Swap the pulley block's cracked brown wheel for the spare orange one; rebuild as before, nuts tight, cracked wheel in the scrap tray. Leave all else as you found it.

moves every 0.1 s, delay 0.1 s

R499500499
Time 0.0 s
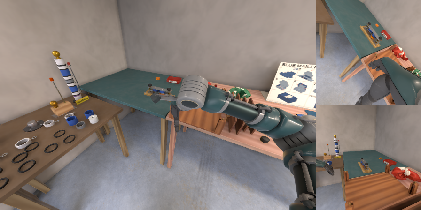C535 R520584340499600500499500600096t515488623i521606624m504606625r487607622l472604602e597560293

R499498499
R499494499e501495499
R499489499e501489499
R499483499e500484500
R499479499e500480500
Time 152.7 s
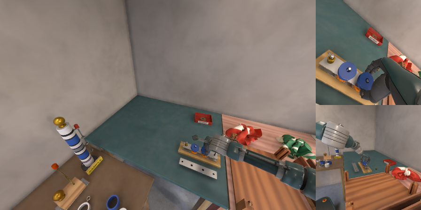C534 R575653345500600500541500591044t515515624i524575626m506574625r490543556l478542550e617581260

hold
R498500499
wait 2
Rt501509499i499495499m500495499
R498498499t500501500i500499500m500499500
Rt500499500i500501500m500501500
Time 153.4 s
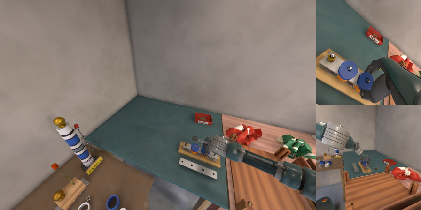C534 R575654345500600500541500591044t515515624i524575626m506575625r490543555l478542550e617582261

Rt500498500i500502500m500501500
Rt501498500i500502500m500502500
R499497499t500497500i500503500m500502500
R500490499t500493500i500509500m500509500r500500503l501498502
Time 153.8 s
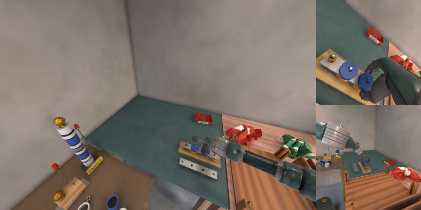C534 R575654345500600500541500591049t515513624i524577626m506578626r490543556l478542550e617582261

R501481499t500495500r500499504l500498505e503489499
R503474501t500497500r500498507l500499504
R507473504m500502500r500499504l500499506
R519481513r500500504
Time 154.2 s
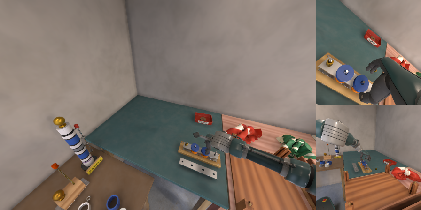C534 R576645345500600500541500591063t515508624i524585626m506586626r490541561l478540555e618578260

R533491523t500504500i500498500m500497500r500499504l501499504
R540497528t500510500i500493500m500491500r500499504
R540500528t500512500i500489500m500488500
R538505526500500500500t500511500i500489500m500487500
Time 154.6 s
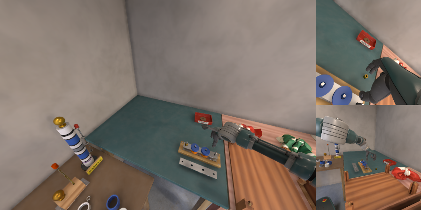C534 R590642355500600500541500591052t515513624i524582626m506580626r490540566l479539559e619576260

R534512523t500508500i500495500m500494500
R521523514t500502500i500494500m500496500
R508532505t500503500
R500532499t501502499i500496499m500496499
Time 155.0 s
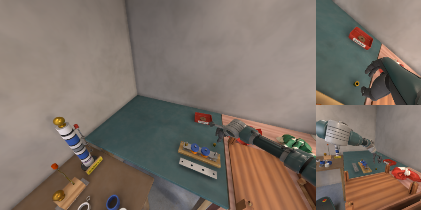C535 R602649363499600499541501591034t515522624i524572626m506571626r490540566l479539559e617579263

R499525498t500501500i500499500m500499500
R499513499t500501500
R499504499m500501500
Re500497501
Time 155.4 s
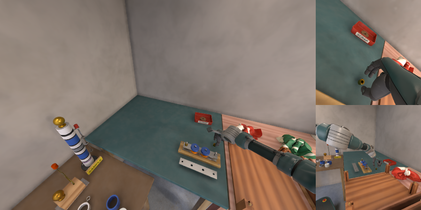C535 R602658363500600500541501591031t515524624i524570626m506569626r490540566l479539559e615583264

hold
hold
R499508499
R499516500
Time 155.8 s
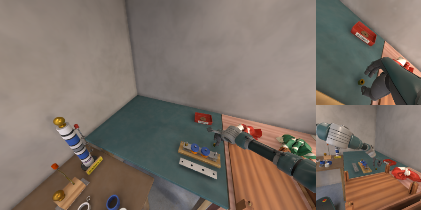C535 R602658363500600500541500591031t515524624i524570626m506570625r490540566l479539559e615582265

R498518500
R498514500
R499508498
hold
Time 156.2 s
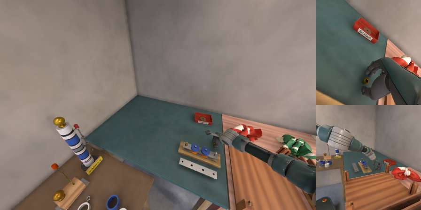C535 R602665363500600499541501591031t515524624i524570626m506570625r490540566l479539559e613585266

hold
hold
R499499500t500503500i500496500m500497500
R499498501t500505500i500494500m500495500
Ri500493500m500495500
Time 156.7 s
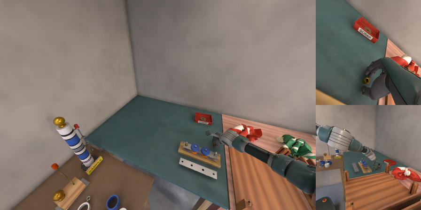C535 R602666363500600500541500591028t515525624i524568626m506568625r490540566l479539559e613585266

Rt500504500i500493500m500495500
Rt500504500i500493500m500495500
Rt500504500i500493499m500495500
Rt500504500i500493499m500495500
